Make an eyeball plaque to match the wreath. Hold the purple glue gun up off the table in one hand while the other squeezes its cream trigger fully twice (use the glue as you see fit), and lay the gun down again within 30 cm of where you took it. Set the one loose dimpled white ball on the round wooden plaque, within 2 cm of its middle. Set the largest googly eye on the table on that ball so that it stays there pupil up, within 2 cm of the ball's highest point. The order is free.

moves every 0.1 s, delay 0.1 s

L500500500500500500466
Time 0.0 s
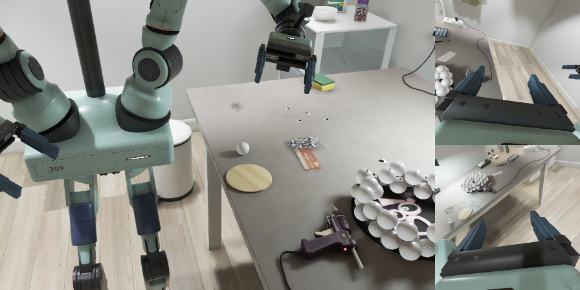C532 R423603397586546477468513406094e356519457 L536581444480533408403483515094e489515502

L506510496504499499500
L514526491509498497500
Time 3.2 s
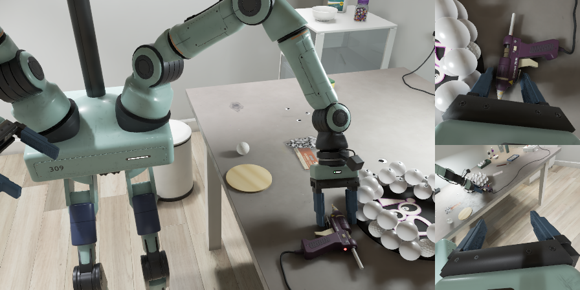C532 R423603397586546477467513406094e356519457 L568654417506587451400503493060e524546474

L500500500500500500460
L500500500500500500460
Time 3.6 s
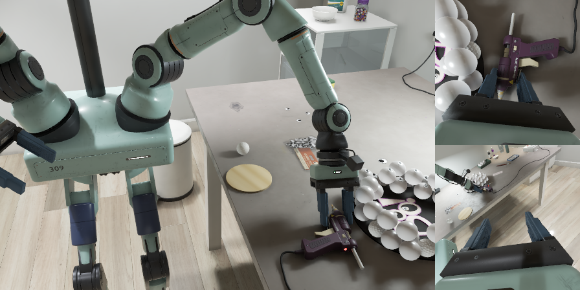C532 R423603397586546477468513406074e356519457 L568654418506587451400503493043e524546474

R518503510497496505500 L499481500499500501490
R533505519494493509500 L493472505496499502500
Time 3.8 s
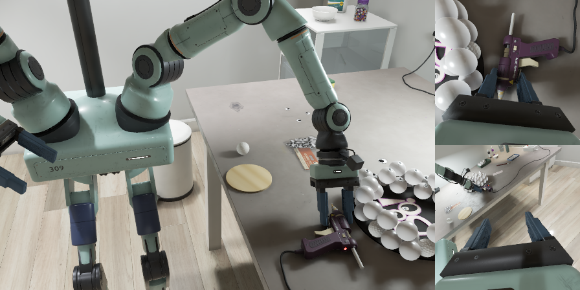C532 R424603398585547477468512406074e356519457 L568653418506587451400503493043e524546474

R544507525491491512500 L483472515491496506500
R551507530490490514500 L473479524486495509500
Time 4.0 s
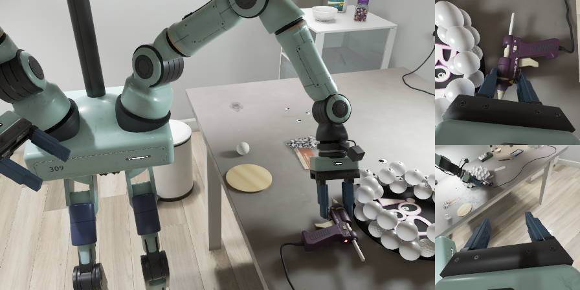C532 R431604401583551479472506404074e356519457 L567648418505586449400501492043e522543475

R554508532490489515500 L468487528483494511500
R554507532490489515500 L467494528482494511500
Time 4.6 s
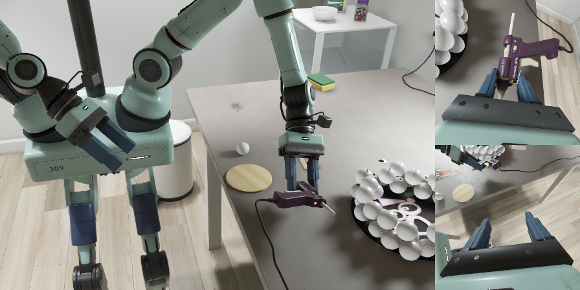C532 R459608417571569483493483402074e365519452 L550643433498566425404479484043e521536490

R536504521493492511500e524508478 L477497521487496508500
R542504524491491513500 L473497524486495509500
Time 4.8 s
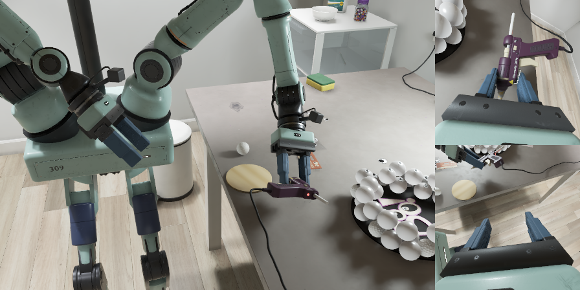C532 R466609421566573483499478403074e369520448 L546642437498560420405474483043e522536492

R548503527490489514500 L469497528484494510500
R550502528489489515500 L468496530482494511500e517518521
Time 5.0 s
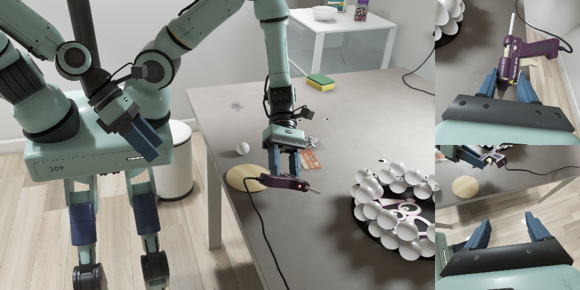C532 R474610425561577482507472404074e375521444 L541641441497552415407467483043e523538495

R548502527490489515500 L469496529482494511500e519522524
R547501527489489516500 L472495527483495510500
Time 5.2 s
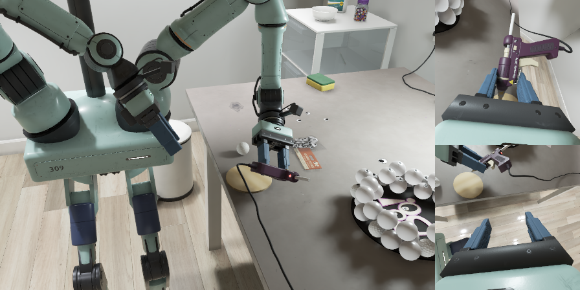C532 R483610430555582481517467407074e384524439 L535641447498542409411459483043e526540498

R545500525489489516500 L478496521487496507500
R543498524489488516500 L487498512492498504500
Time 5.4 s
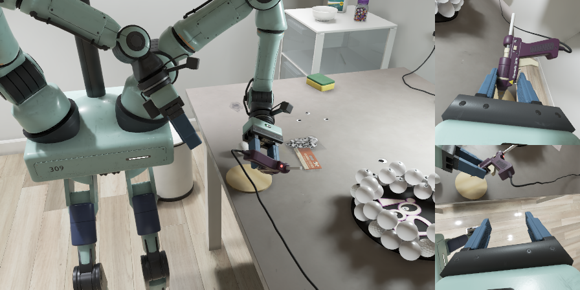C532 R491610435548585479527463411074e394527437 L530640452499533406414452484043e529545502

R541496522489489515500
R539494521489489515500
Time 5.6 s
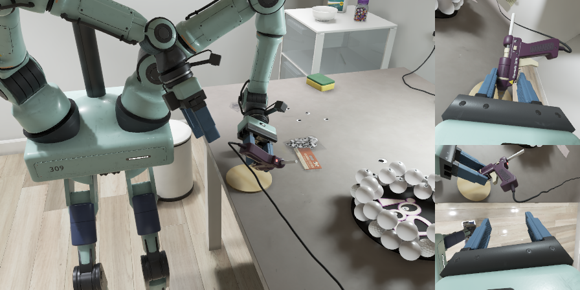C532 R499610440541588477537461416074e405530437 L528640454499529404415449485043e531548505

R537493520489489515500 L500499500500500500500
R536493519489488515500
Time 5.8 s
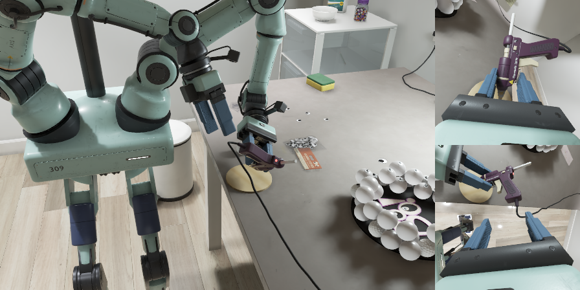C532 R506609443534590473547459422074e415533439 L528640454499529404415449485043e532548505

R536497517490488515500
R537506512490489515500
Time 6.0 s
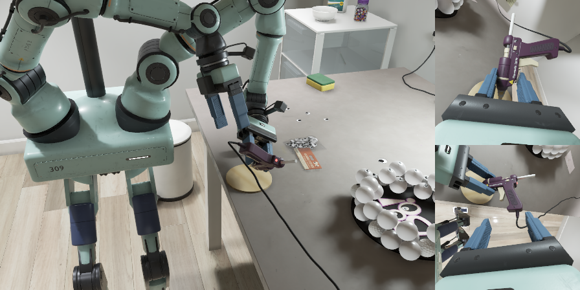C532 R513608447527591469556459428074e424537443 L528639454500529404415449485043e531548505

R532516506492492512500
R522524498494495507500
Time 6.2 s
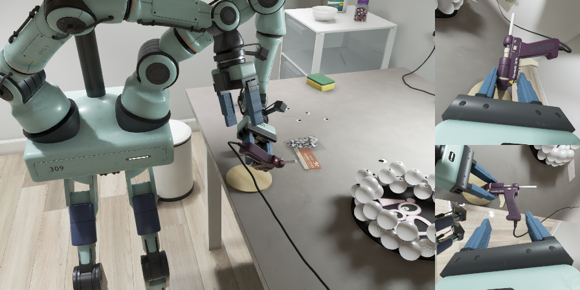C532 R519609449520592466565461435074e434543448 L528639454500529404415449485043e531548505

R512522493
R504514494 L499500500
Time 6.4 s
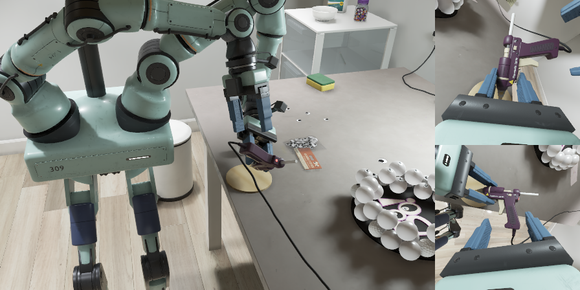C532 R523613449517591463568462438074e440548452 L528640454500529404415449485043e531548505

R501505497
hold
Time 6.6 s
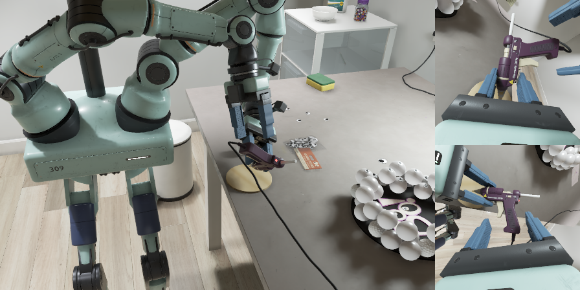C532 R524616448518591463568462438074e442550452 L528640454499529404415449485043e531548505

hold
hold
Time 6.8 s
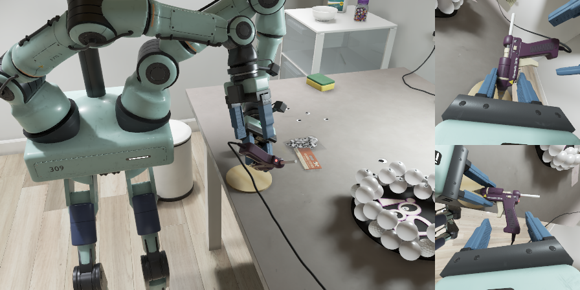C532 R524616448518591463568461438074e441550452 L528640454500529404415449485043e532548505

hold
hold
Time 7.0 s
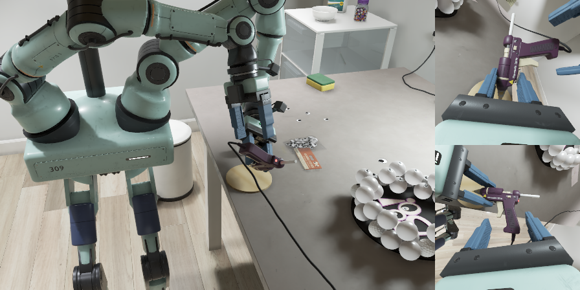C532 R524616448518591463568461438074e441550452 L528640454500529404415449485043e532548505

hold
hold
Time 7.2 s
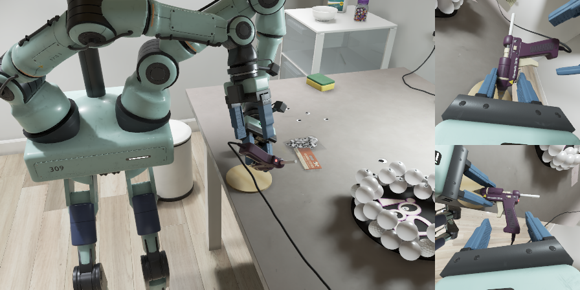C532 R524616448518591463568461438074e441550452 L528640454500529404415449485043e532548505

hold
hold
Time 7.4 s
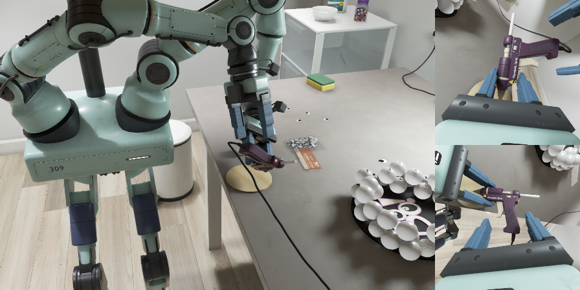C532 R524616448518591463568461438074e441550452 L528640454500529404415449485043e532548505

hold
hold
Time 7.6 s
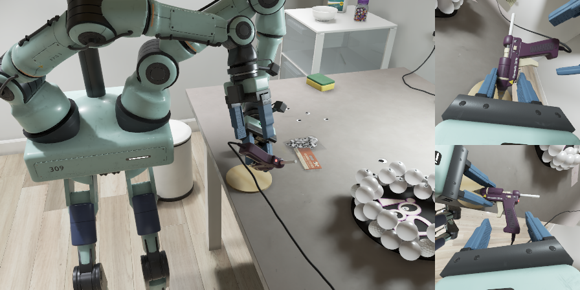C532 R524616448518591463568461438074e441550452 L528640454500529404415449485043e532548505

hold
R500502498
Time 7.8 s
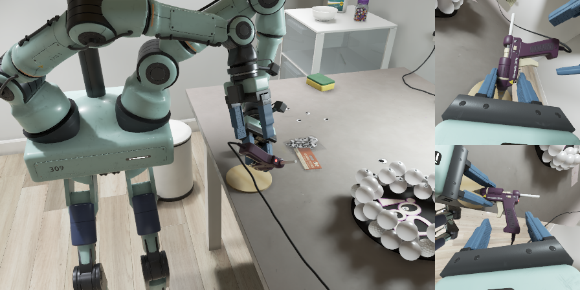C532 R524616448518591463568461438074e441550452 L528640454500529404415449485043e532548505

R502511489 L499501494
R503522480 L498502489499501499500
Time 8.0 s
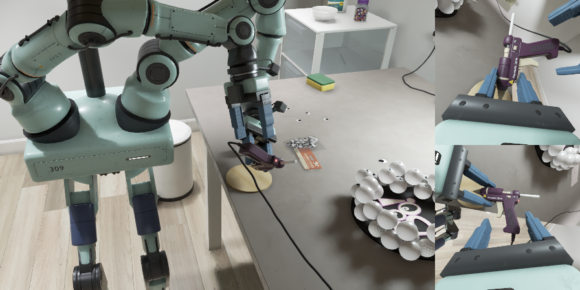C532 R524616447518591463568461438074e441550452 L528640454500529404415449485043e532548505

R504527479 L498502490
R504525485
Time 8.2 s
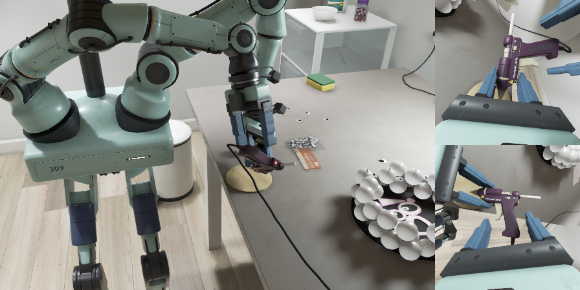C532 R524621443518591463568461438074e442552450 L528640451499529404415450486043e532548504

R503516493 L500500499
R501508497
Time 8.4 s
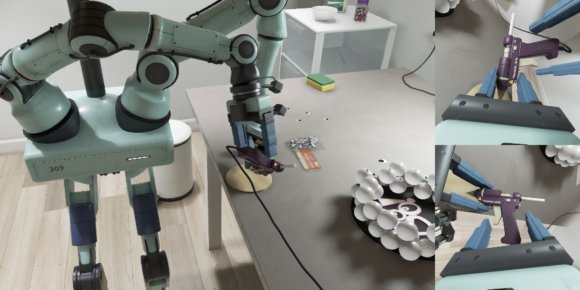C532 R525625441518591463568462438074e443555449 L528640451499529404415450486043e532549504

hold
hold
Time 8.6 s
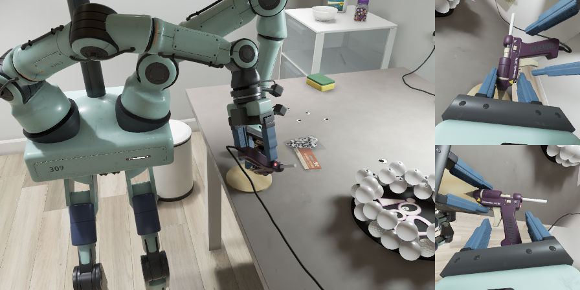C532 R525626440518591463568461438074e443556448 L528640451499528404415450486043e532549504

hold
R500499501500500500460
R500499500500500500460
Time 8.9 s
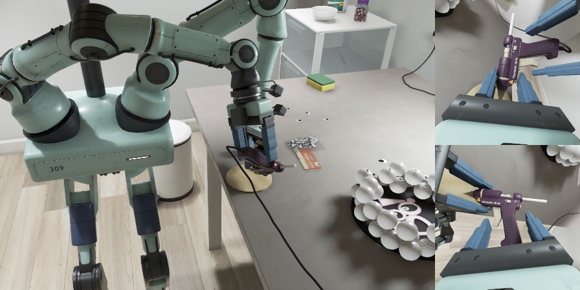C532 R525626440518591463568461438074e443556448 L528640450499529404415450486043e532549504

R500500500500500500460
R500501501500500500490
